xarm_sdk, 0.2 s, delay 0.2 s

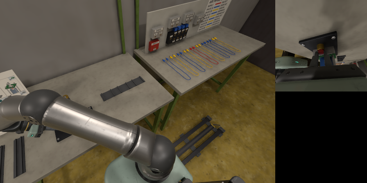R 446 334 48, -17 -69 -71, 97 -24 0, 17. Base. Camera -3 110 678, 53 -33 -78, -53 -85 0
arm.set_servo_cartesian([445.7, 334.4, 47.6, 179.9, 44.9, 75.8])
arm.set_gripper_position(135)
base.move(0.0, 0.0, 0.0)

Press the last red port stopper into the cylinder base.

arm.set_servo_cartesian([445.7, 334.3, 47.6, 179.9, 44.7, 75.8])
arm.set_gripper_position(251)
